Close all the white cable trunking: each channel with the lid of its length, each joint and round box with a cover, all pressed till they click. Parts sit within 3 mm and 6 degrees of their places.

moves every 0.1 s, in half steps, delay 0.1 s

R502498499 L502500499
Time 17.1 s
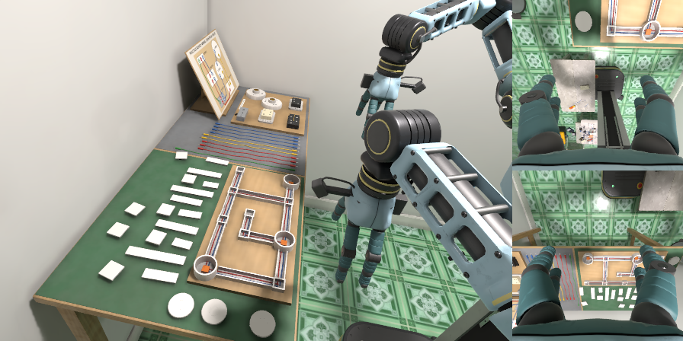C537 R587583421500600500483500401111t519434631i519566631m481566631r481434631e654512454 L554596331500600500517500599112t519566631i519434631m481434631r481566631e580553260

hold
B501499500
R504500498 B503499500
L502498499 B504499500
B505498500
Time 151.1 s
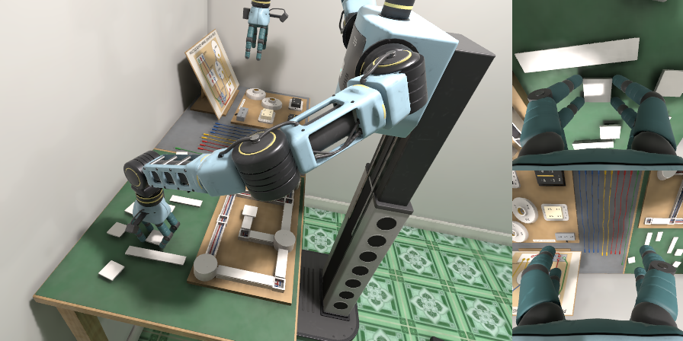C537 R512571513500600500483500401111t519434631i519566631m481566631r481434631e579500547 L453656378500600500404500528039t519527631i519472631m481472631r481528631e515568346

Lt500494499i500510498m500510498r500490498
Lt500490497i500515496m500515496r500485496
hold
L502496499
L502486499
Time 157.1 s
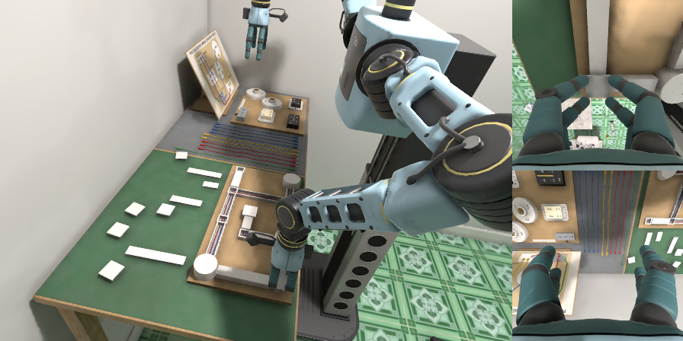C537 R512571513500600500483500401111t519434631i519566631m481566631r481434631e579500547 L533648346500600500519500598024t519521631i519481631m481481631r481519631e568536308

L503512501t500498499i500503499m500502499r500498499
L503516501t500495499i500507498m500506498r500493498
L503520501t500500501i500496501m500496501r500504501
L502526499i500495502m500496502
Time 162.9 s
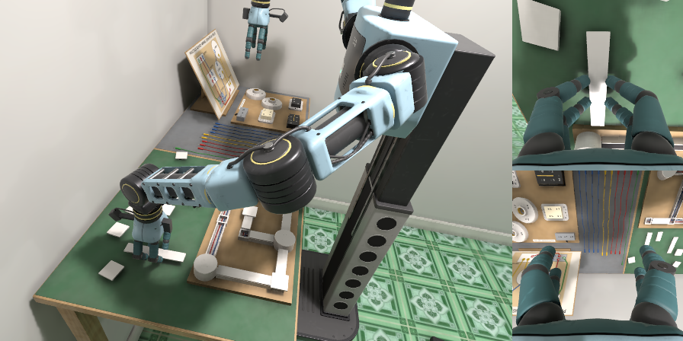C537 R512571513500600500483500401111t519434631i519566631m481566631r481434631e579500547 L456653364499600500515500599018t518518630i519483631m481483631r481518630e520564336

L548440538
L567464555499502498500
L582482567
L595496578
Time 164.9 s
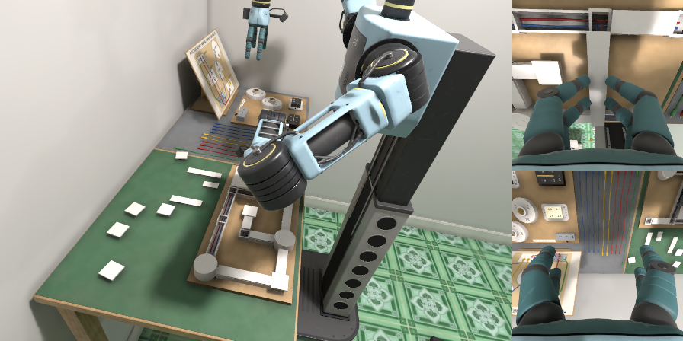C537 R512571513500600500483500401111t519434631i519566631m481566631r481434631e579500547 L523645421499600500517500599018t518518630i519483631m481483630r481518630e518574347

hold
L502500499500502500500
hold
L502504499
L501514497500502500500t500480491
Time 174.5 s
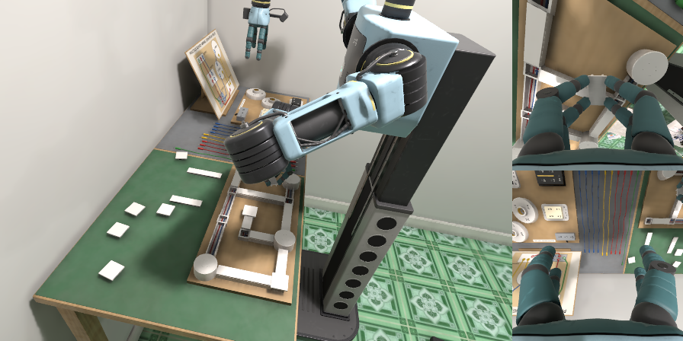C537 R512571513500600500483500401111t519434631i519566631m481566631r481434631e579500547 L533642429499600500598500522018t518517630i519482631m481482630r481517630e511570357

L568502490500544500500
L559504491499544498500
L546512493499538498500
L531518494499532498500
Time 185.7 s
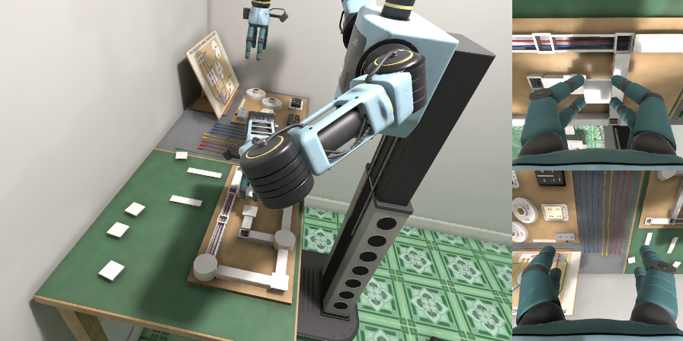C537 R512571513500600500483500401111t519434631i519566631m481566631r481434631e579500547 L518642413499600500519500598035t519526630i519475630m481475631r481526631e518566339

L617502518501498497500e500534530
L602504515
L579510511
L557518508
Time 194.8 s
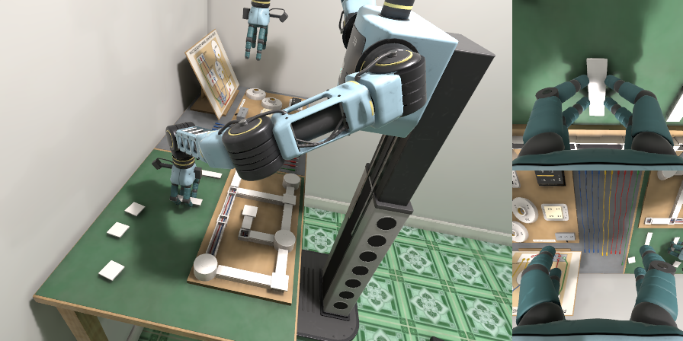C537 R512571513500600500483500401111t519434631i519566631m481566631r481434631e579500547 L467655414500600500517500598019t519516630i519482631m481482631r481517630e510569359

L511430496500472500500
L519442497500462500500
L527464494500456500500
L531482494499454498500
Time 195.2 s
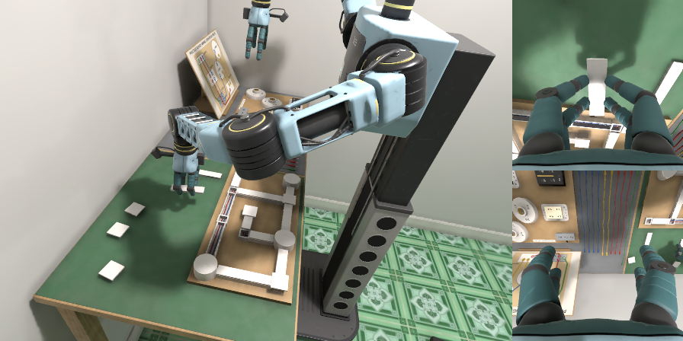C537 R512571513500600500483500401111t519434631i519566631m481566631r481434631e579500547 L469643414499600500500500600019t519516630i519482631m481482631r481517630e510564354

L536494494501454497500
L537498493501454497500
L540500494500454500500
L542500493500454500500
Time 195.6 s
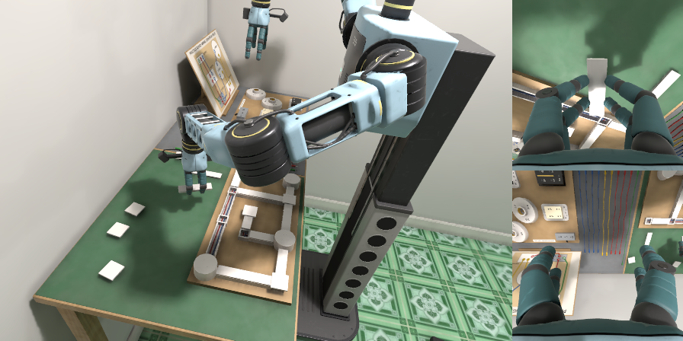C537 R512571513500600500483500401111t519434631i519566631m481566631r481434631e579500547 L475642413500600500472500596019t519516630i519482631m481482631r481517630e512564350

L542500493500454500500
L539500492499454498500
L540500494499454498500
L540500494499454498500
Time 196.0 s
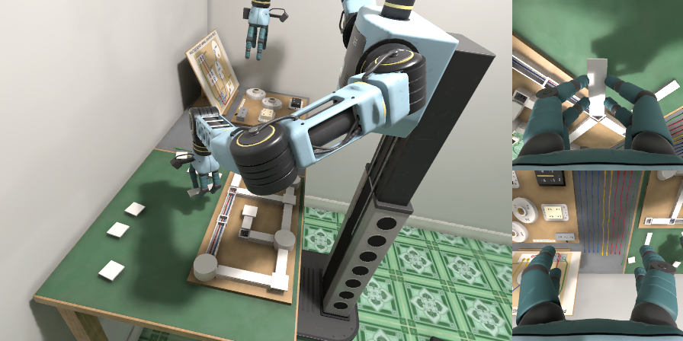C537 R512571513500600500483500401111t519434631i519566631m481566631r481434631e579500547 L482642412500600500446500584019t519516630i519482631m481482631r481517630e514565346

L540500494500454500500
L540498494500452500500
L540500494500452500500e508500486
L540500494500454500500
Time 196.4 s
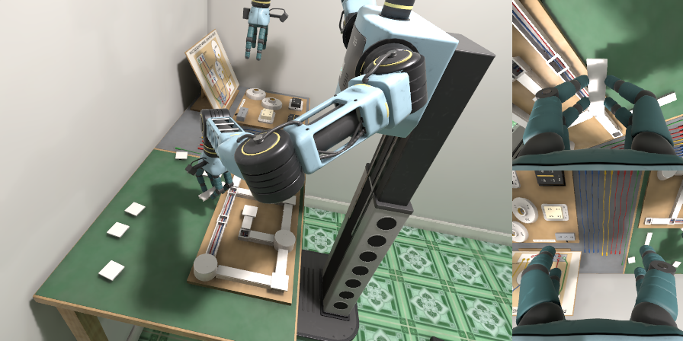C537 R512571513500600500483500401111t519434631i519566631m481566631r481434631e579500547 L488642411499600500424500565019t519516630i519482631m481482631r481517630e516566343

L539500492500454500500
L540500494501454497500
L536502494501454497500
L531508494499456498500
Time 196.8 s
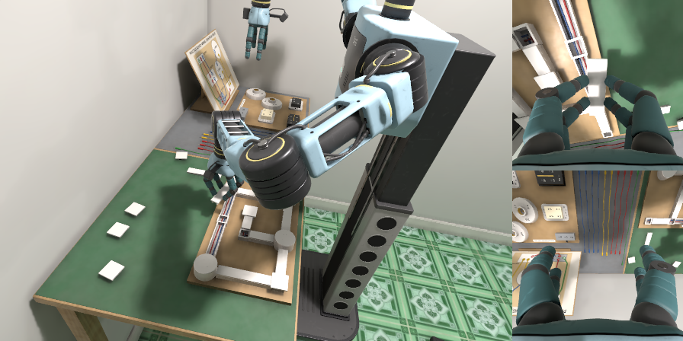C537 R512571513500600500483500401111t519434631i519566631m481566631r481434631e579500547 L495642410500600500409500541019t519516630i519482631m481482631r481517630e518566340

L522514495500462500500
L517518498500470500500
L509514500
L504508500
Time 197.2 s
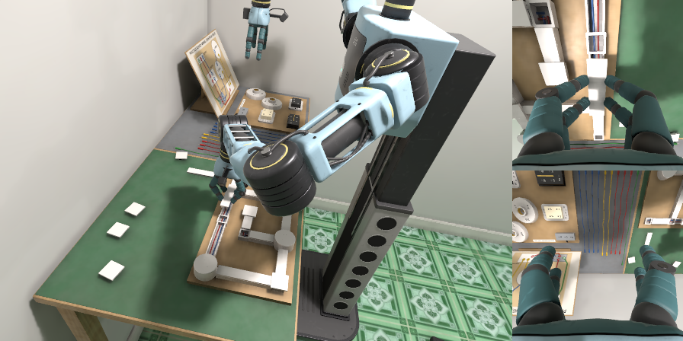C537 R512571513500600500483500401111t519434631i519566631m481566631r481434631e579500547 L499645409500600500402500520019t519516630i519482631m481482631r481517630e520568339

hold
hold
hold
L500508500
L499518498
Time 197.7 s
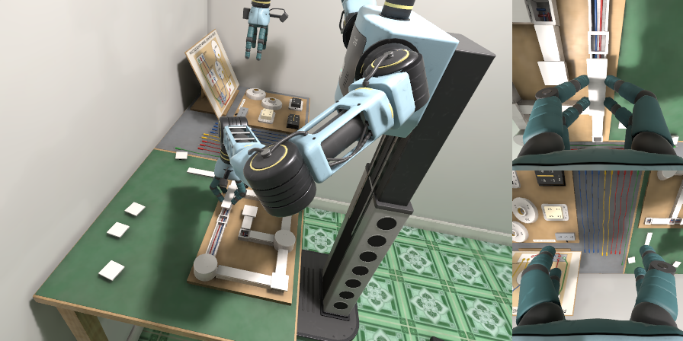C537 R512571513500600500483500401111t519434631i519566631m481566631r481434631e579500547 L499645410500600500402500518019t519516630i519482631m481482631r481517630e520569339

L499524498
L499524498
L502522499
L502520499
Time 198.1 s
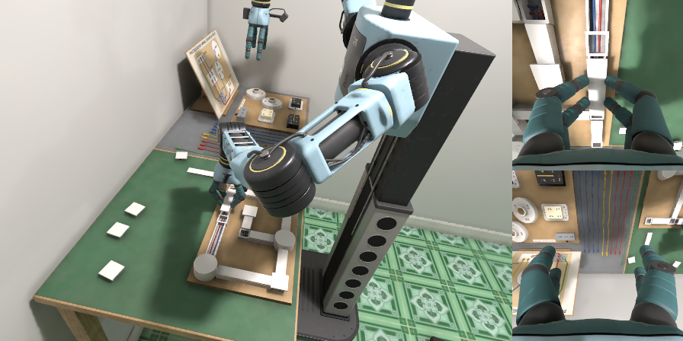C537 R512571513500600500483500401111t519434631i519566631m481566631r481434631e579500547 L498650410500600500402500518019t519516630i519482631m481482631r481517630e520570340

L502518499
L502514499
L502510499
hold
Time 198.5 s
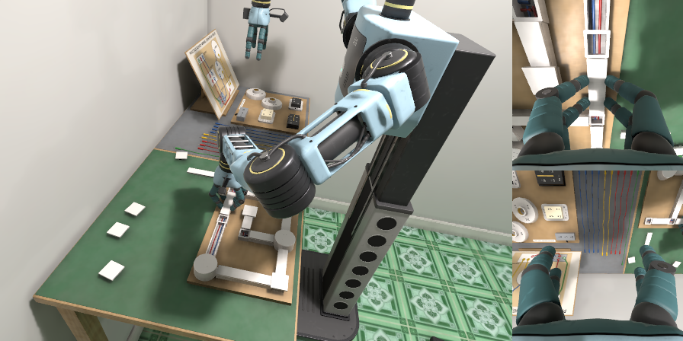C537 R512571513500600500483500401111t519434631i519566631m481566631r481434631e579500547 L498652410500600500402500518018t519516630i519482631m481482631r481517630e521572341

hold
Li500531484m500531484r500471484
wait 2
L502512499
L502518499
L502522499
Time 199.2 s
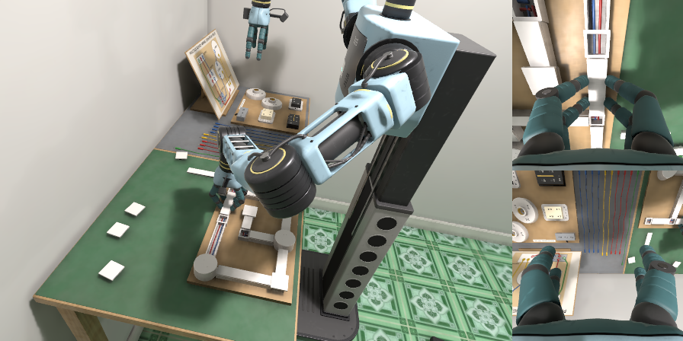C537 R512571513500600500483500401111t519434631i519566631m481566631r481434631e579500547 L499653410500600500402500518018t519516630i519482631m481482631r481516630e521572341

L502526499t500481491r500470484
hold
L501520497t500480491i500532483m500532483r500469483
L501506497t500478490i500534481m500534481r500467481
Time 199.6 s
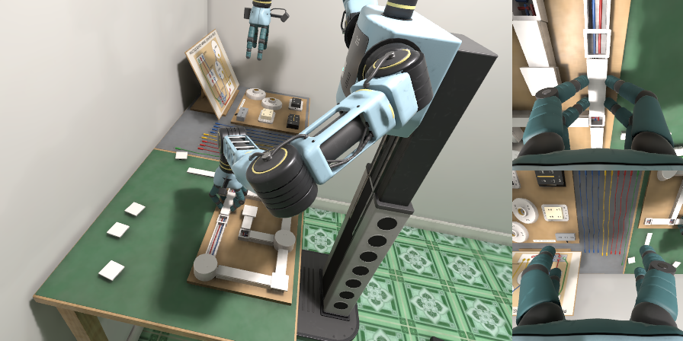C537 R513571513500600500483500401111t519434631i519566631m481566631r481434631e579500547 L499653410500600500402500518018t519516630i519482630m481482630r481516630e521572341

L501492497t500478489i500535480m500535480r500466480
L502490499
L502490499
hold
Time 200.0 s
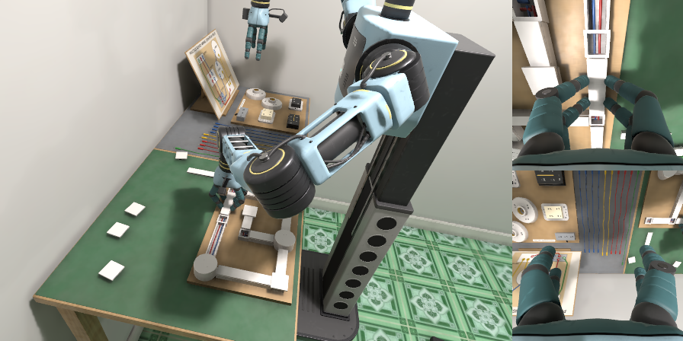C537 R512571513500600500483500401111t519434631i519566631m481566631r481434631e579500547 L499653410501600500402501519018t519516630i519482630m481482630r481516630e521572341

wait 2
L502494499t500483492i500528486m500528486r500473486
L502498499t500494498i500510497m500510497r500490497
Lt500501500i500499500m500499500r500501500
L502492499
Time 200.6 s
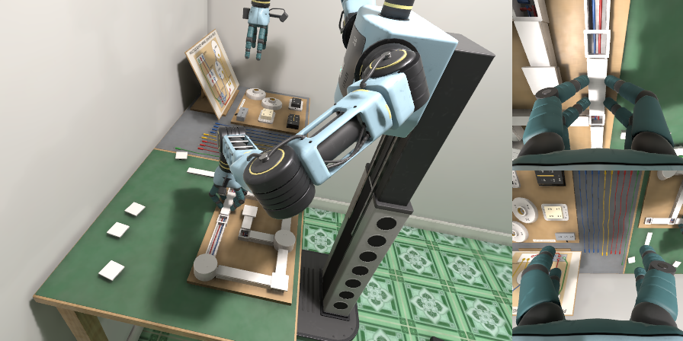C537 R512571513500600500483500401111t519434631i519566631m481566631r481434631e579500547 L499652410500600500402500518019t519517630i519481631m481482631r481517630e521572341

L499478498t500502500i500498500m500498500r500502500
L495460496t500504500i500496500m500496500r500505500
L483450489500504500500t500513501i500488500m500488500r500513500
L466452480500508500500
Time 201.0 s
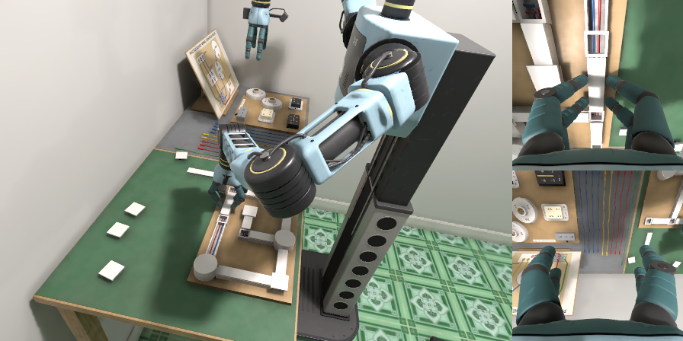C537 R512571513500600500483500401111t519434631i519566631m481566631r481434631e579500547 L498649409500600500402500518025t519520630i519479631m481479631r481520631e521570340

L443466467500510500500t500509501r500509500
L421480457500510500500
L407490446500510500500
L398496444500512500500
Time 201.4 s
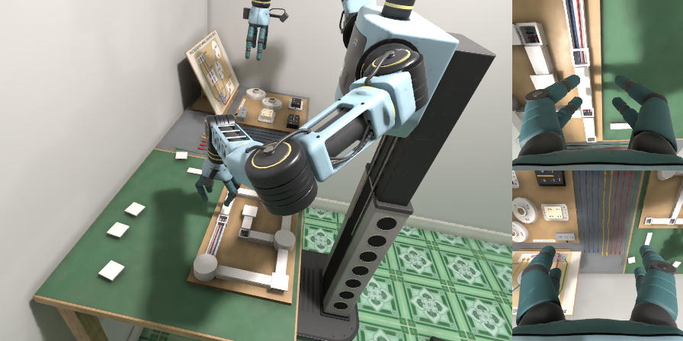C537 R512571513500600500483500401111t519434631i519566631m481566631r481434631e579500547 L489643405500600500403500524047t519532631i519468631m481468631r481531631e520566337

L398498442498512501500
L396498443498512501500
L396498443499510503500
L398498442501510502500
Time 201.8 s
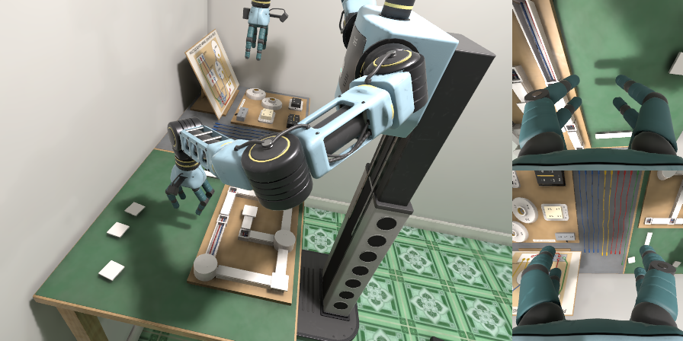C537 R512571513500600500483500401111t519434631i519566631m481566631r481434631e579500547 L471642394501600500405501531048t519532631i519468631m481468631r481532631e518564339

L409498450501510502500
L423500456499510503500
L446498468499510503500
L466498480
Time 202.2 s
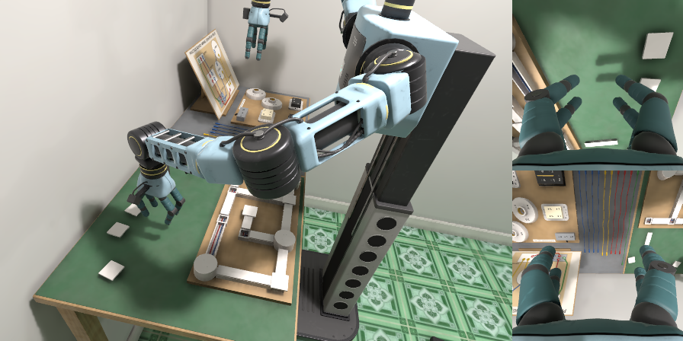C537 R512571513500600500483500401111t519434631i519566631m481566631r481434631e579500547 L454642385501600501407501536048t519532631i519468631m481468631r481532631e515564344

L484498491499504503500
hold
hold
hold
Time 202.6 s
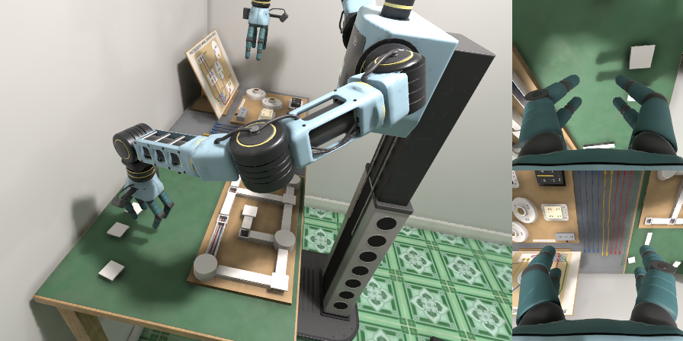C537 R512571513500600500483500401111t519434631i519566631m481566631r481434631e579500547 L449642383501600501408500539048t519532631i519468631m481468631r481532631e513564347

B501499500
B508494500
L502500499 B519485500
B531476500
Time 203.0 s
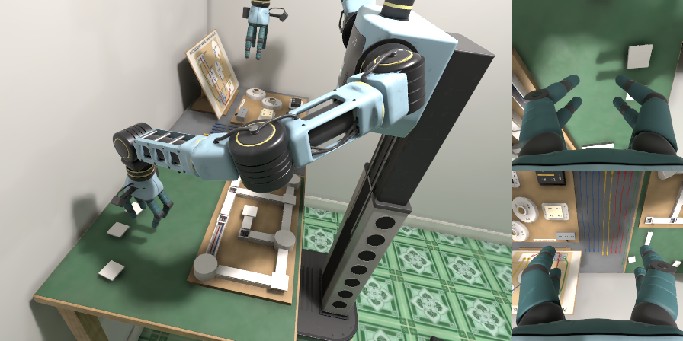C537 R511570514500600500483500401111t519434631i519566631m481566631r481434631e578500548 L448642384500600501408500539048t519532631i519468631m481468631r481532631e512564348

B537470501
B537470501
B530476500
B518486500
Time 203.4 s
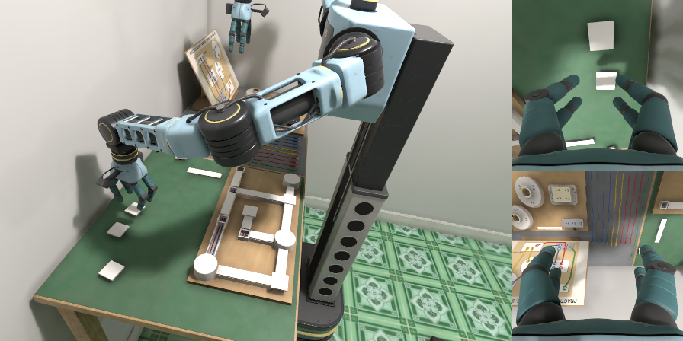C537 R496572531501600499484500401111t519434631i519566631m481566631r481434631e566500562 L434643400501600500408501539048t519532631i519468631m481468631r481532631e500564362

hold
hold
hold
hold
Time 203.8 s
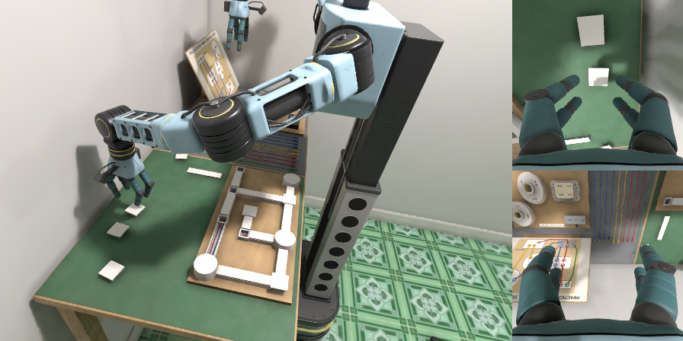C537 R496570531500600500484500401111t519434631i519566631m481566631r481434631e563500566 L433642400500600501408500539048t519532631i519468631m481468631r481532631e497564364

hold
hold
hold
hold
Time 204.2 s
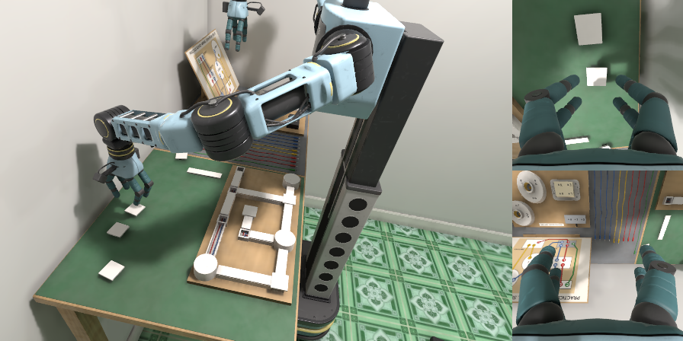C537 R494571532500600500484500401111t519434631i519566631m481566631r481434631e562500566 L432642402501600500408500539048t519532631i519468631m481468631r481532631e496564365

hold
hold
hold
hold
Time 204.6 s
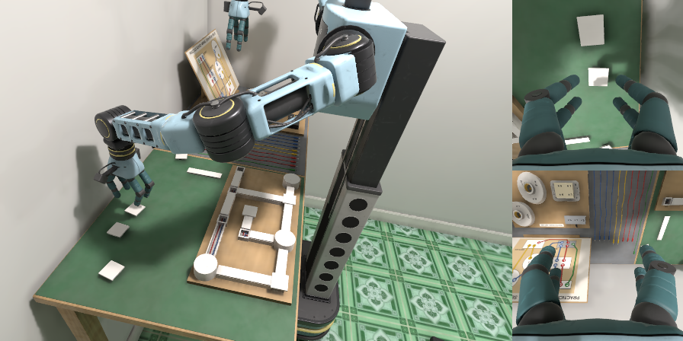C537 R495571531500600500484500401111t519434631i519566631m481566631r481434631e562500566 L433642401500600500408500539048t519532631i519468631m481468631r481532631e497564365

L501514502
L502528504
L502528504
hold
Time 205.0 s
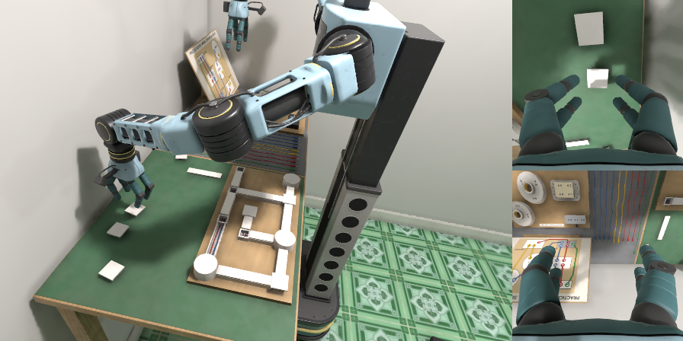C537 R495571532500600500484500401111t519434631i519566631m481566631r481434631e562500566 L432645401501600500408500539048t519532631i519468631m481468631r481532631e496565366

hold
hold
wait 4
L504498500
hold
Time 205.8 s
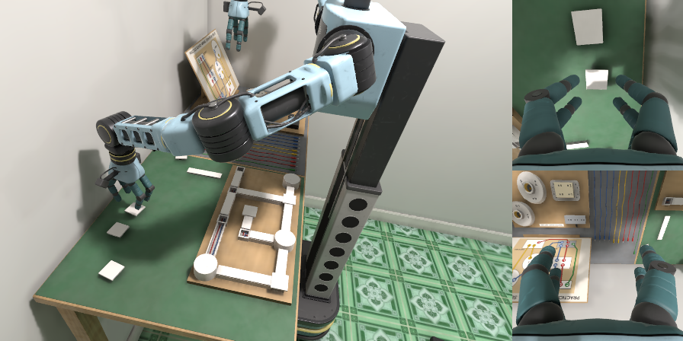C537 R495571532500600500484500401111t519434631i519566631m481566631r481434631e562500566 L432646402500600500408500539048t519532631i519468631m481468631r481532631e496566367

hold
L502498499
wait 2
L502514499500502500500
L504532498
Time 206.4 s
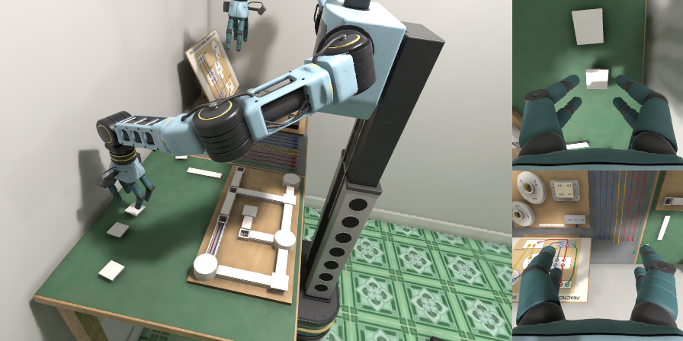C537 R495571532500600500484500401111t519434631i519566631m481566631r481434631e562500566 L432646402500600500408500539048t519532631i519468631m481468631r481532631e496566367

L504542498498502501500
L504542498
L502532499
L502524499
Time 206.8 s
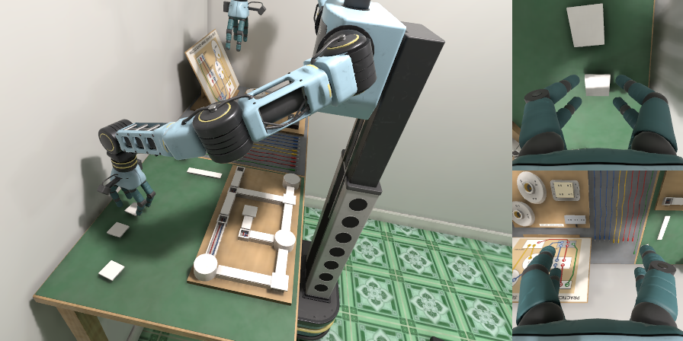C537 R495571532500600500484500401111t519434631i519566631m481566631r481434631e562500566 L432653401500600500408500540048t519532631i519468631m481468631r481532631e496568370

L502512499
hold
L503500501
Lt500495500i500505500m500505500r500495500
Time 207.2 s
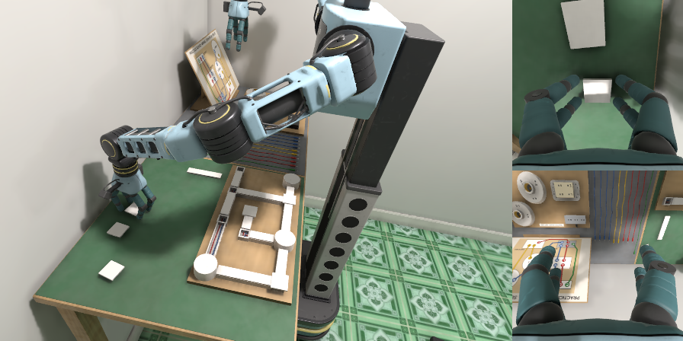C537 R495571532500600500484500401111t519434631i519566631m481566631r481434631e562500566 L432656401500600499408500540048t519532631i519468631m481468631r481532631e496570372

hold
Lt500495500i500505500m500505500
Lt500496500i500505500m500505500r500495500
Lt500496499i500505499m500505499r500495499
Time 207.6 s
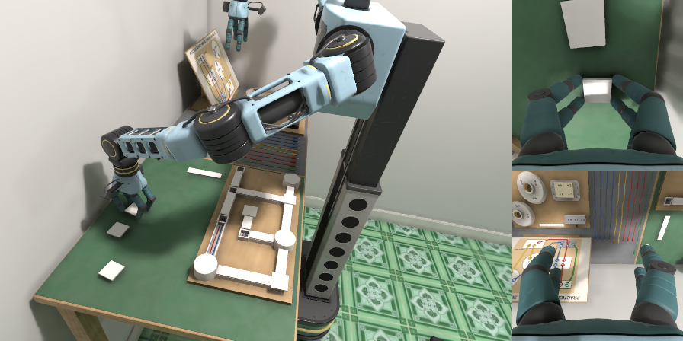C537 R495571532500600500484500401111t519434631i519566631m481566631r481434631e562500566 L432656401500600499408500540038t519527631i519472631m481473631r481527631e496570372

Lt500493498i500510498m500510498r500490498
Lt500490497i500515496m500515496r500485496
Li500515496
L502496499
L502486499
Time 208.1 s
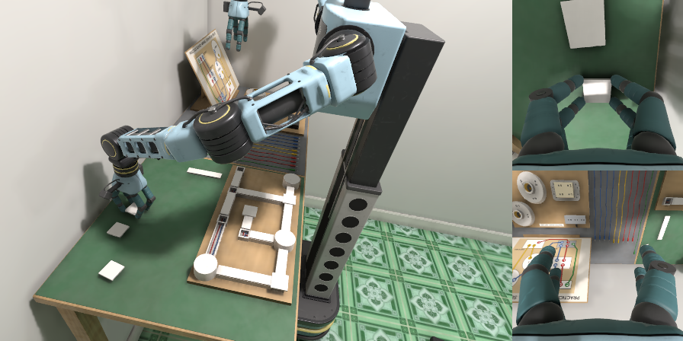C537 R495571532500600500484500401111t519434631i519566631m481566631r481434631e562500566 L432656401500600499408500540035t519525631i519474631m481474631r481525631e496570372

L503470501
L508450502500498500500
L517436502500496500500
L534436509502494499500
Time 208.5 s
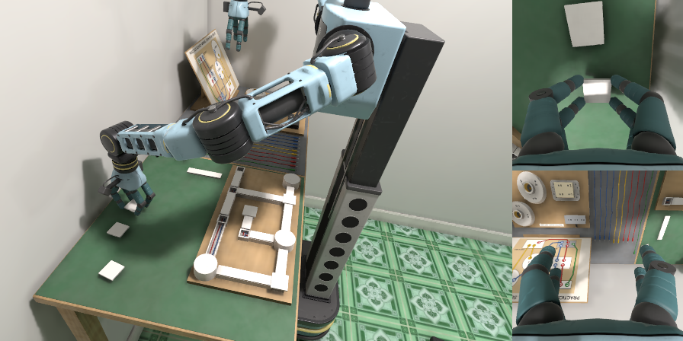C537 R495571532500600500484500401111t519434631i519566631m481566631r481434631e562500566 L433652402500600499408500540035t519525631i519474631m481474631r481525631e496568369

L554446516502492499500
L580468525501492497500
L599486530499492498500
L613496536499490498500
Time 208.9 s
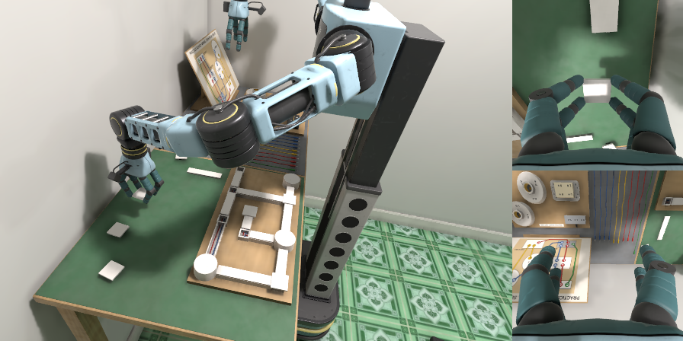C537 R495571532500600500484500401111t519434631i519566631m481566631r481434631e562500566 L440642404499600500407499536035t519525631i519474631m481474631r481525631e499564360

L621500538501490497500
L625500541501490497500
L627502540501490497500
L627500540501490497500
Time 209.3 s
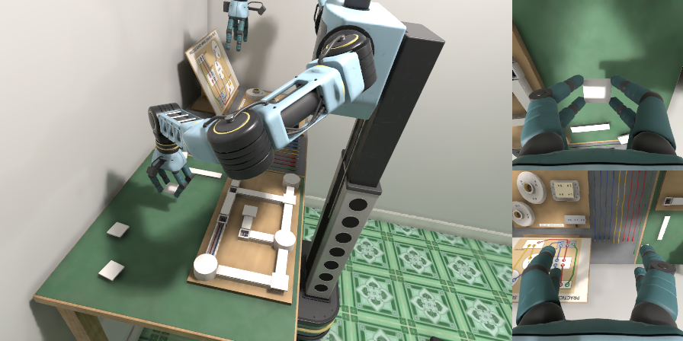C537 R495571532500600500484500401111t519434631i519566631m481566631r481434631e562500566 L460642411499600500405499531035t519525631i519474631m481474631r481525631e505564353

L627502540501492497500
L627502540501492497500
L624502539501492497500
L611504535501490497500e503516505
